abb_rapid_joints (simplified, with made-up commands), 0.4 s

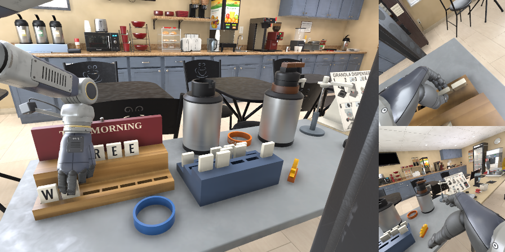R joints 29 -22 46 125 87 -87 -16, 299 -304 1049, 52 62 -58, 85 -45 28, 96, tips 15 -12 123, 21 106 124, 4 106 125, -13 107 122, -28 104 102. L joints 88 66 -116 80 74 -89 -145, 253 464 818, 9 25 -96, 85 48 20, 10, tips 15 -31 125, 24 -56 126, 6 -57 126, -10 -43 56, -22 -41 51. Torso joints 666. Base. Camera -141 107 1173, 91 14 -39, 16 -99 2
T_ROB_R: MoveAbsJ [28.8,-21.8,45.7,124.9,87.1,-87.0,-16.4], v10, fine, tool0;
T_ROB_R: g_MoveTo 96.0;
T_ROB_R: Set_thumb [14.9,-12.0,123.1];
T_ROB_R: Set_index [21.1,105.6,124.2];
T_ROB_R: Set_middle [3.9,106.3,125.3];
T_ROB_R: Set_ring [-12.6,106.7,121.6];
T_ROB_R: Set_little [-28.2,104.4,102.2];
T_ROB_L: MoveAbsJ [88.3,65.7,-115.9,80.3,74.2,-88.6,-144.9], v10, fine, tool0;
T_ROB_L: g_MoveTo 9.9;
T_ROB_L: Set_thumb [14.7,-31.5,124.6];
T_ROB_L: Set_index [24.1,-56.3,125.5];
T_ROB_L: Set_middle [6.5,-56.5,125.7];
T_ROB_L: Set_ring [-9.9,-42.7,55.8];
T_ROB_L: Set_little [-21.7,-41.4,51.1];
Set_torso [665.5];
Set_base [0.0,0.0,0.0];

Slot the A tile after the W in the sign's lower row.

T_ROB_R: MoveAbsJ [28.8,-21.8,45.6,124.8,87.1,-86.9,-16.5], v10, fine, tool0;
T_ROB_L: MoveAbsJ [93.4,68.6,-115.7,90.1,71.5,-86.7,-139.3], v100, fine, tool0;
T_ROB_L: g_MoveTo 27.8;
T_ROB_L: Set_thumb [14.6,-23.5,124.6];
T_ROB_L: Set_index [24.0,-67.9,125.4];
T_ROB_L: Set_middle [6.5,-69.3,125.6];
T_ROB_L: Set_ring [-9.9,-40.7,58.3];
T_ROB_L: Set_little [-21.2,-39.4,53.6];
Set_base [0.1,0.0,0.0];
